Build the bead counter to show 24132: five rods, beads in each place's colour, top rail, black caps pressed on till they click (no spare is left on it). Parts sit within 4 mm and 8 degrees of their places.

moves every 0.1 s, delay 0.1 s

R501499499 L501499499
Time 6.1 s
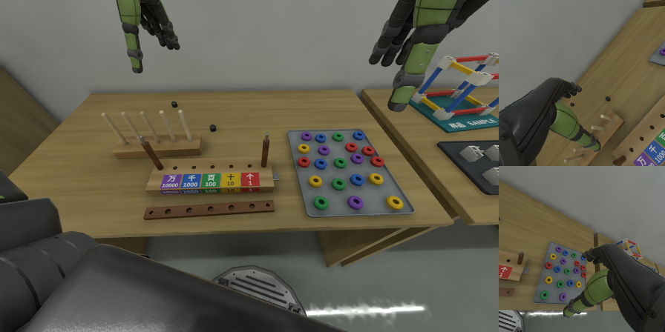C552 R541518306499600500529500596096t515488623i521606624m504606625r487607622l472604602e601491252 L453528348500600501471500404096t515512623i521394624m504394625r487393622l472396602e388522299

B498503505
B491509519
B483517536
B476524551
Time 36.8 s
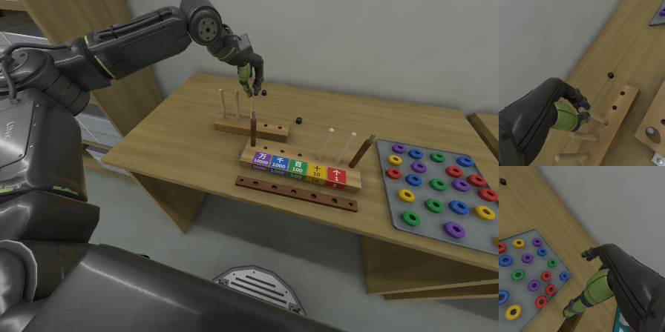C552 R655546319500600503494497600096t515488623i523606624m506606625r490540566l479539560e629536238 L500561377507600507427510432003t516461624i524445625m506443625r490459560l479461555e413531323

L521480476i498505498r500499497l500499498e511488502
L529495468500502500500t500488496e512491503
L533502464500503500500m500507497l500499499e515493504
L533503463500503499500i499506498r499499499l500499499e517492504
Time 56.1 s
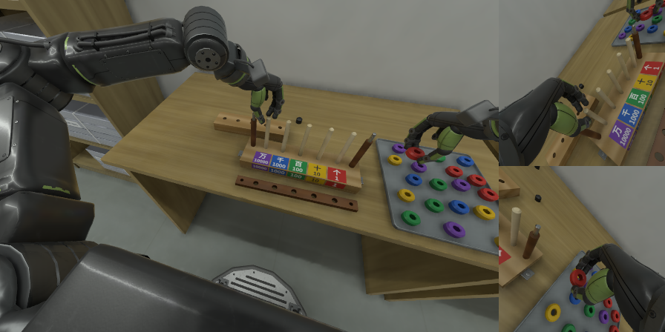C552 R598569324501600503504497600029t515524624i524568625m506568625r490542556l478542551e631542233 L509561347512599504423512438020t514471624i524435625m506438624r490459559l478460553e410528320

R472470505500483501500 L469477518499496502500t500504500r500500502l500500502
R466477506500483501500 L461489523499495503500r500500502l500500502
R461483508500482500500 L457494525499494504500r500501503
R457488508500483500500 L457495524499493504500r500500502e484501489
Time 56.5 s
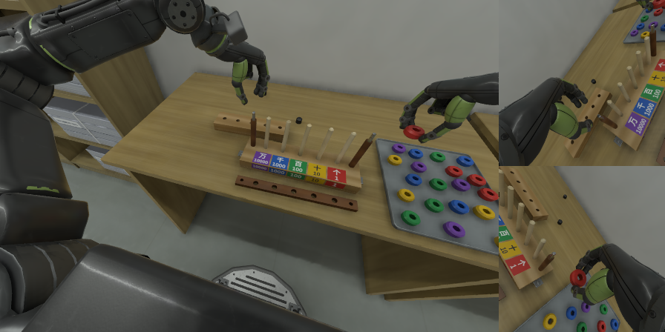C552 R587555326499600502477498597029t515524624i524568625m506568625r490542556l478542551e628538243 L497552355509600504426509433032t515476624i524430625m506429626r490459563l478460557e404527317

R455493508500484500500 L458495523499494503500r500500502l500500501e485501489
R455496508501485501500 L461495521499495503500e488502491
R463498506500489501500 L470496517500496502500l501500501
R474499503500494500500 L480497511
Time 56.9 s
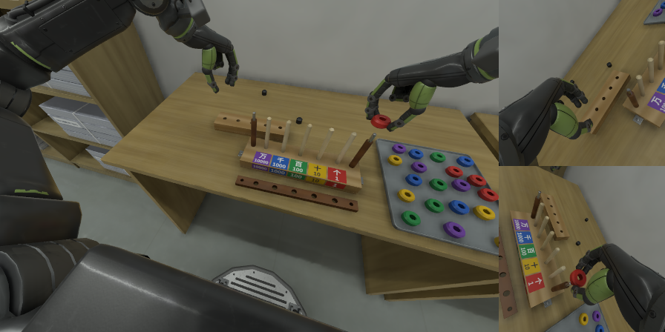C552 R567552330499600502454498589029t515524624i524568625m506568625r490542556l478542551e623536255 L479550365504600502432504427032t515477624i524430625m506429626r490460566l478460559e398528312

R487499501e496495506 L490498505500499501500
Re499497501
L501498499
hold
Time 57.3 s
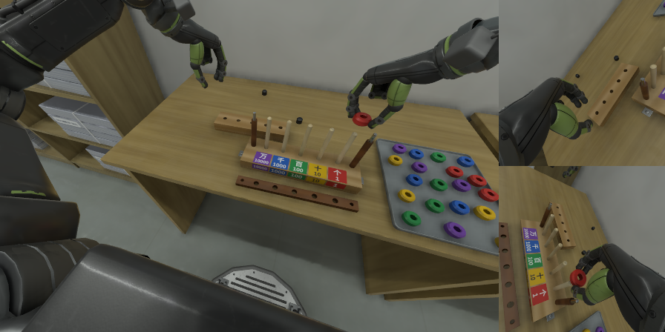C552 R560552331499600502449498586029t515524624i524568625m506568625r490542556l478542551e621534259 L473550368502600502433503425032t515477624i524430625m506429626r490460566l479460559e397528311

R500499499
hold
hold
hold
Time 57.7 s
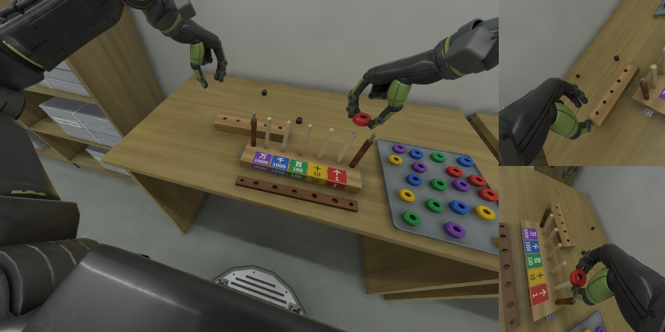C552 R560552331499600502449498586029t515524624i524568625m506568625r490542556l478542551e621534259 L473550368502600502433503425032t515477624i524430625m506429626r490460566l479460559e396528311

R502506500
R504514500
R503518500
R502518499501500499500
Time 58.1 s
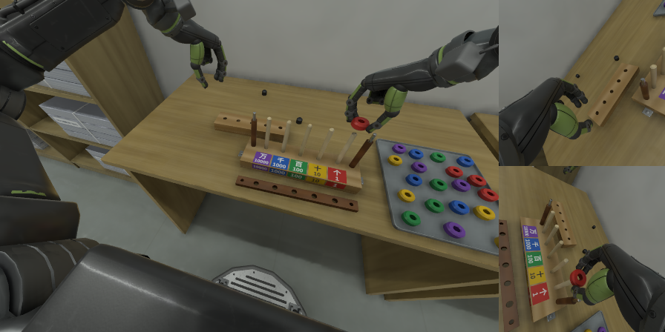C552 R561556331499600502449498586029t515524624i524568625m506568625r490542556l478542551e622536259 L473550368502600502433503425032t515477624i524430625m506429626r490460566l479460559e396528311

R501518499
R500520499
R500525499
R500530498
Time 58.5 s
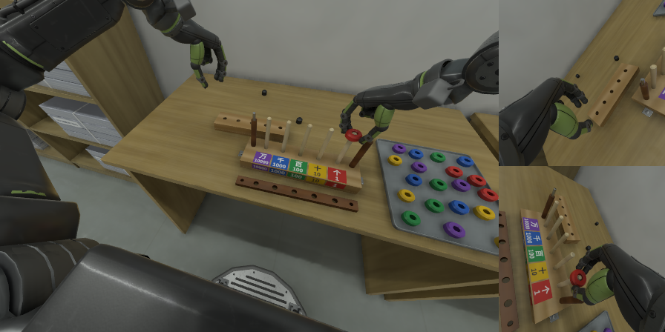C552 R562565332500600503449498586029t515524624i524568625m506568625r490542556l478542551e623540257 L473550368502600502433503425032t515477624i524430625m506429626r490460566l479460559e396528311

R500532498e503513495
R500532498i500495499r500501500e503511495
R500526499m500494497e501510497
R500519499t500507499i500496499m500495498e501509498
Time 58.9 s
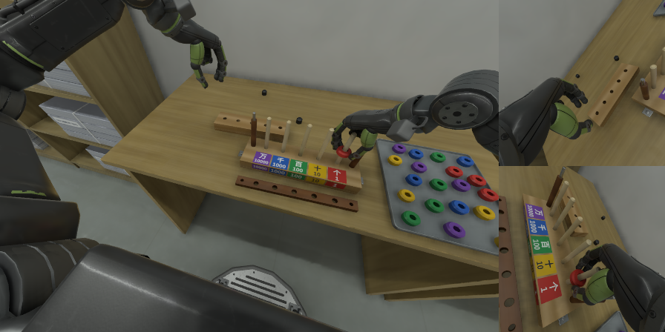C552 R562579332500600502449498586029t515524624i524568625m506568625r490542556l478542551e624546255 L473550368502600502433503425032t515477624i524430625m506429626r490460566l479460559e396528311

R500510499t500502500i499499500m500499500e501504498
R500504499t500499500i499501500m500501501r500499500
Rt500497500i500504500m500504500
Rt500496500i500505500m500505500
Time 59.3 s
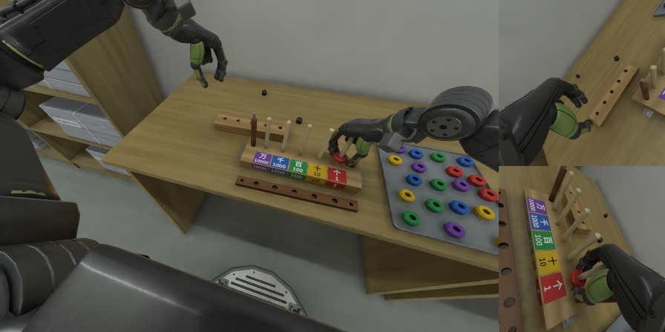C552 R562584332500600503449498586032t515522624i524569625m506569626r490542556l478542551e624548255 L473550368502600502433503426032t515477624i524430625m506429626r490460566l479460559e396528311

hold
Rm500504500r500500503l500498504
Ri500501500r500499504l500499503
R500497499i500501500r500499507l501498505
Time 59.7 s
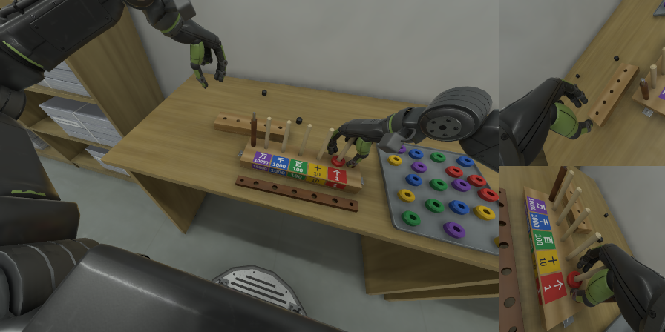C552 R562583332500600503449498586040t515519624i524574625m506574625r490541558l478540553e624548255 L473550368502600502433503425032t515477624i524430625m506429626r490460566l479460559e396528311

R500488499l500500503
R500476499r500500504l500500503
R500462500l500500502
R501452500r500500502
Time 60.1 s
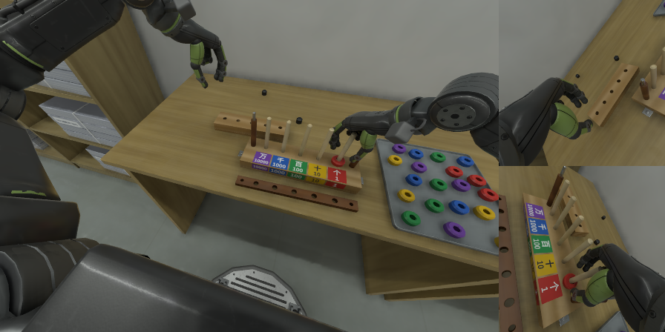C552 R562577332500600503449498586041t515519624i524574625m506575625r490541564l478540557e624546255 L473550368502600502433503425032t515477624i524430625m506429626r490460566l479460559e396528311

R501448499l500500501
R503449499500501500500
R518465499500506500500l501500501e500483496
R534485498500513500500l501499501e507491483
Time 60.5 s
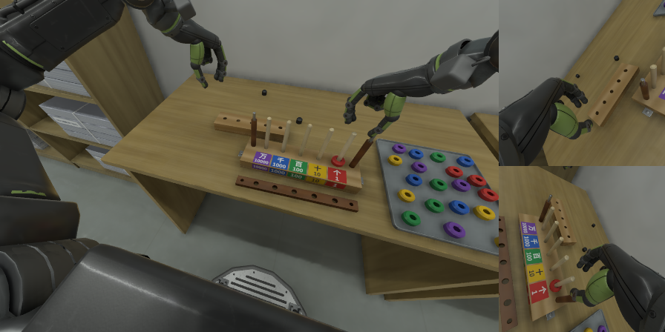C552 R563555332500600503450497587041t515519624i524575625m506575625r490541566l478540559e622538258 L473550368502600502433503425032t515477624i524430625m506429626r490460566l479460559e397528311

R541502496500517500500
R540511496500517500500
R536513497500517500500
R533512498500518500500
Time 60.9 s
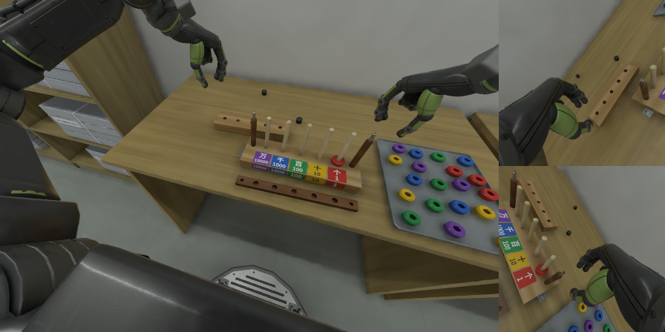C552 R580556331500600503473497596042t515519624i524575625m506575625r490540566l479539559e626537249 L473549368502600502433503425032t515477624i524430625m506429626r490460566l479460559e396528311

R531511498500518500500
R529511498500518500500
R528511497500517499500
R528510497500517499500
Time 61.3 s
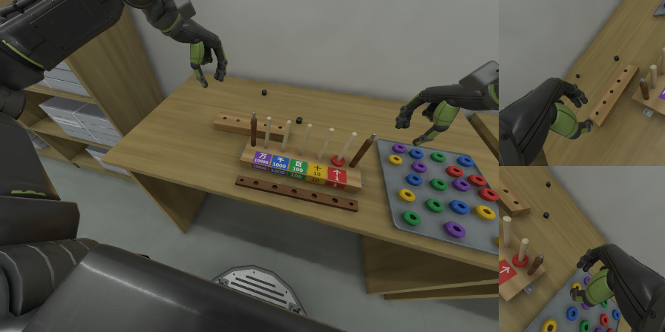C552 R594562330500600502501498600042t515519624i524575625m506575625r490540566l479539559e628539243 L473549368502600502433503425032t515477624i524430625m506429626r490460566l479460559e396528311

R528510498501518500500
R528510498501518500500
R527510498500517500500e502500492
R527510498500518499500
